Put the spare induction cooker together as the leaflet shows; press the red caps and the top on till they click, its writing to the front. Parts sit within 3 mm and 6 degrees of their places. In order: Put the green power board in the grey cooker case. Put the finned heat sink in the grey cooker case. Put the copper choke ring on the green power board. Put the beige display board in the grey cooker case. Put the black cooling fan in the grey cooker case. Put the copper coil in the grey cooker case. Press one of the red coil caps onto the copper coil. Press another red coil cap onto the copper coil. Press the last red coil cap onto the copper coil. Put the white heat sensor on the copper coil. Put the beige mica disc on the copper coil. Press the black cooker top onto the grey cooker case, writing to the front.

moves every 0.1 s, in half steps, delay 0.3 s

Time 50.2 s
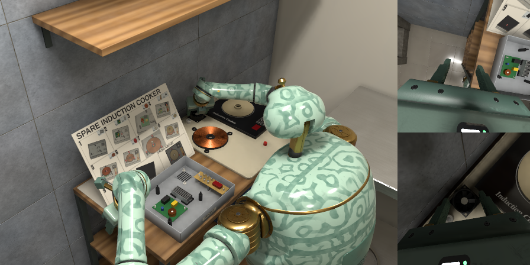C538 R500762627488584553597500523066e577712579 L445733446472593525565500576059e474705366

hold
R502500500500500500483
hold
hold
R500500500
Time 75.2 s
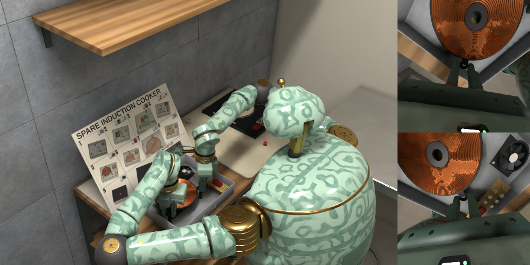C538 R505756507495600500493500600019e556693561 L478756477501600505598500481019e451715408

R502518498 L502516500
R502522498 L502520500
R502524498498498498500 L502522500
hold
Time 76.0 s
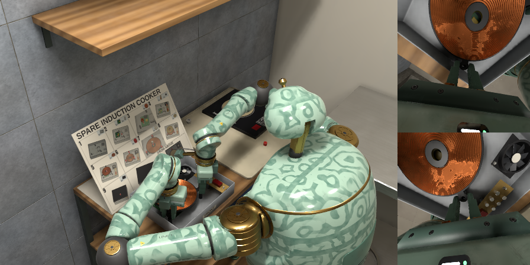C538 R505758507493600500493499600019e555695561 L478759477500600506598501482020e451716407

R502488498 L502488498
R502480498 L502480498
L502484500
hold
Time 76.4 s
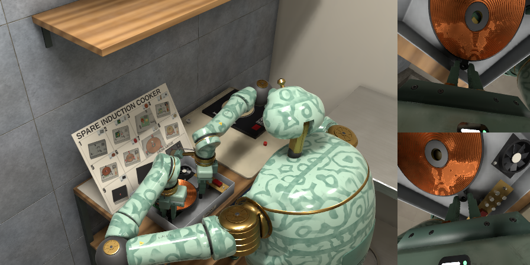C538 R505758507494600500493499600019e555695561 L478759477500600506598501482019e451716407

L500498500
hold
hold
hold
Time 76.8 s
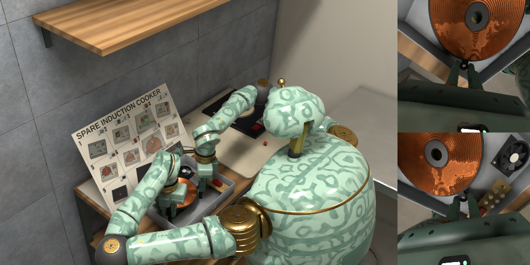C538 R505756507495600500493500600019e555693561 L478756476501600505598500482019e451715408

R502504500 L500504502
R502510500 L500508502
L500506502
hold
hold
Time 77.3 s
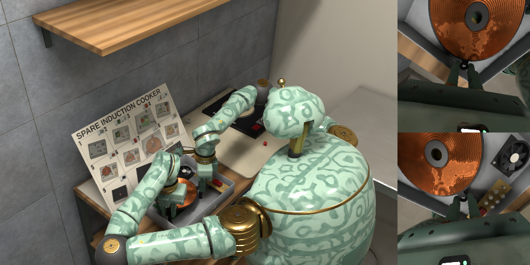C538 R505757507495600500493500600019e555693561 L478757477501600505598500481019e451715408

R502504498 L502504500
R502510498 L502508500
R502512498500500500500 L500512500
R502512498 L502512500
R500516498 L502516500
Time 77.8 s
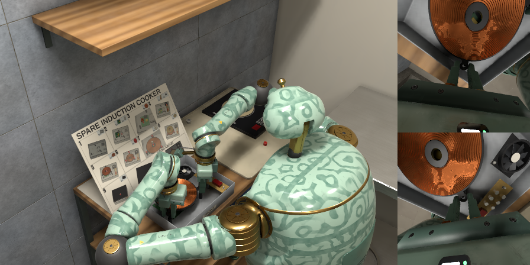C538 R505758507495600500493500600019e555694561 L478758477501600505598500481019e451716408

R500514498 L502520500
R500508500 L502522500
hold
R500502500
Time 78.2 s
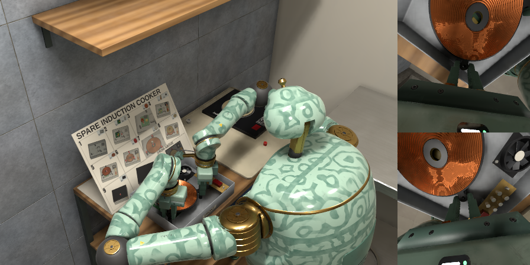C538 R505760507494600500494500600019e555696561 L478759477500600506598501482019e451716408

hold
R500498500 L500514498
R500490500 L500506498
R500482500 L500496498
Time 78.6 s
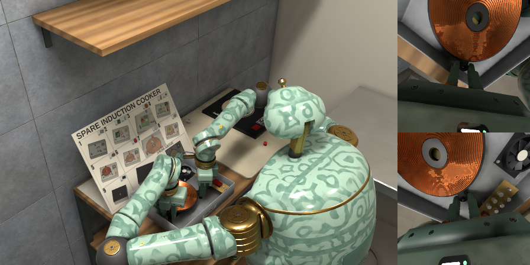C538 R505762507494600500494500600019e555697561 L478760477500600506598501482019e451717407

R500476500 L500488498
R502476500 L502480498
R502484500
L500494500
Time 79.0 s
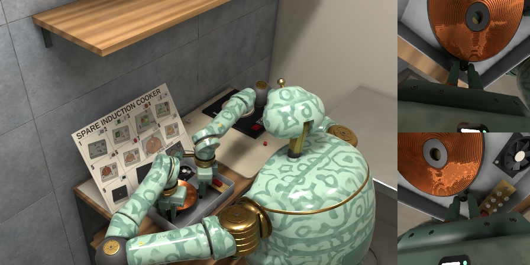C538 R505760507495600500494500600019e555696561 L478759477502600505598499482019e451717408

hold
R500498500500498500500
hold
R502498498
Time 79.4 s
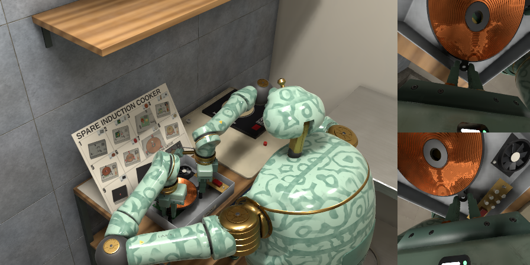C538 R505757507495600500493500600019e555694561 L478757477501600505598500482019e451715408

L500500500500502502500
hold
hold
R502500498
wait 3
L502502500
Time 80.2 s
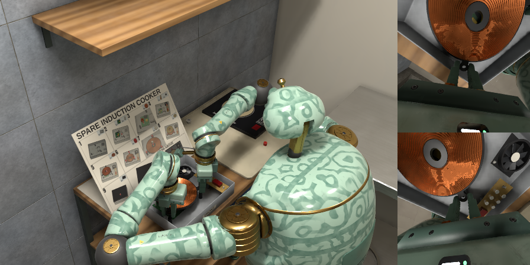C538 R505757507495600500493500600019e555694561 L478757477501600505598500481019e451715408

L502506502
hold
R502496498
hold
hold
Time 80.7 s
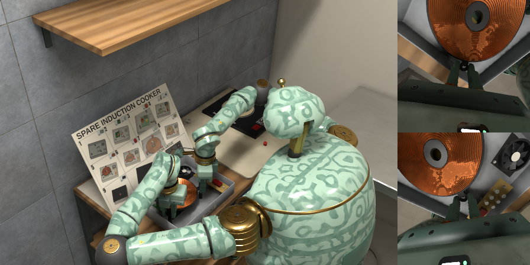C538 R505757507495600500493499600019e555694561 L478758477501600505598500481019e451716408

R500502498 L500504500500498502500
R502508498 L502510500
R502512496 L502514500
R502514496 L502514500
R500514498 L500514500
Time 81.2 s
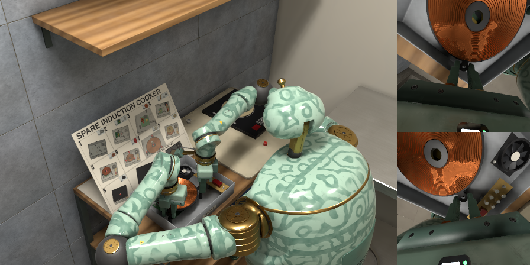C538 R505758507495600500493499600019e555694561 L478758477501600505598500481019e451716408

R500514498 L500514502502500500500
hold
R502500498
hold
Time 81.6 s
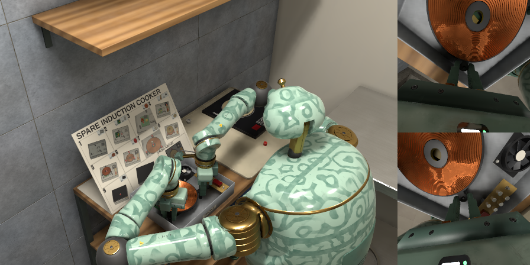C538 R505761506495600500493499600019e555696561 L478761476501600505598500482019e451717408

hold
R502500498500496500510 L502500502500500500510
L502500502500500500509
R500500500
hold
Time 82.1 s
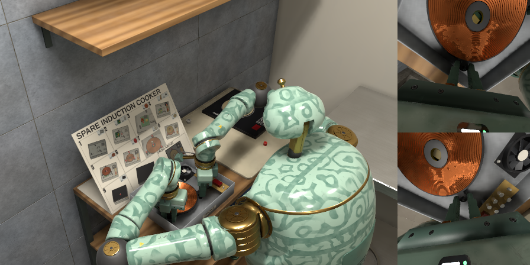C538 R505762506495600500493500600019e555696561 L478763476501600505598500482019e451718407

hold
hold
hold
hold
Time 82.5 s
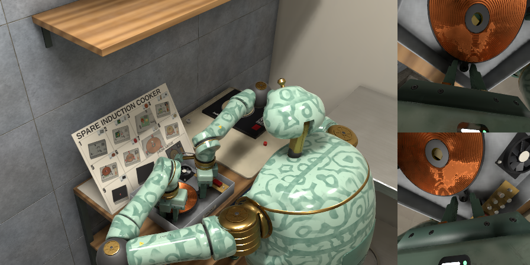C538 R505762506495600500492500600029e555696561 L478763477501600505598500482028e451718408

L502498498
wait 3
R500480502 L500484498
R502458502 L500468498
R507436507500502500500 L500448500
R516426519500506502500 L498434496500498502503
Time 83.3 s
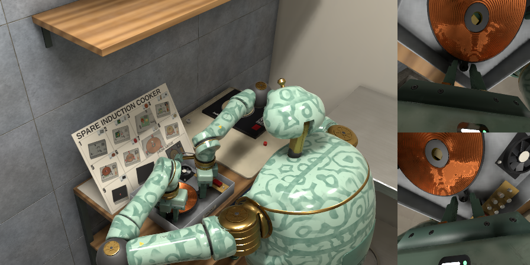C538 R505762506495600500492500600029e555696561 L478763477501600505598500482028e451718408

R538448547502514502500 L487436487502488504500
R558478572504522504500 L476448476502478504504
R567496583506524503500 L467466467502472506500
R569500587506526503500 L463480465504470506503
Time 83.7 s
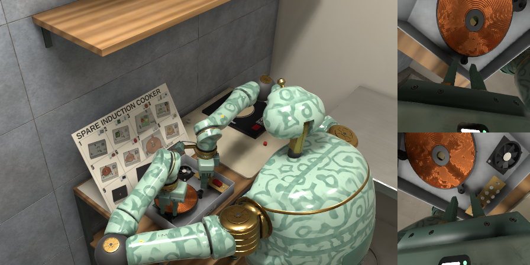C538 R506750509494600500494500600029e558689562 L478752476500600505598501482030e451713408

R569500587506526503500 L463486463504470506500
R569500587506526503500 L463486463505470508503
R569502587504526504500 L463486463507468507500
R569502587504526504503 L463486463506468505504
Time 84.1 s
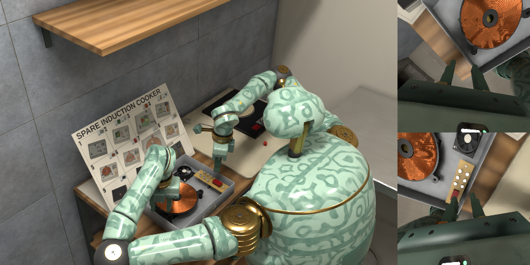C538 R520747525491600505511496599029e575687574 L471744470496600508600504502037e453709399

R569500587504524504500 L463486463506470505500
R569500589506524505500 L463486463506470505500
R569500587506526505500 L463486463508470505500
R569500587504526506500 L463486463508470505506
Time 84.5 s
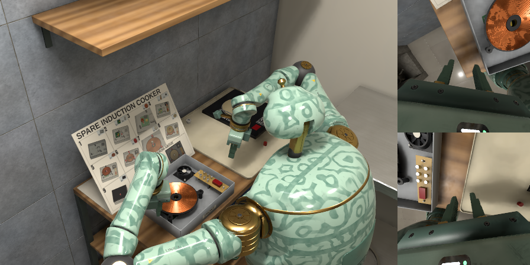C538 R534747544489599509530494595029e598688583 L463741462489599511596508525044e458708388

R567502587504526506500 L463486463508470505500
R569506587505526508500 L463486463510470505503
R569510587505526508500 L461486463510470505500
R569512587505524508500 L463484463510472505503
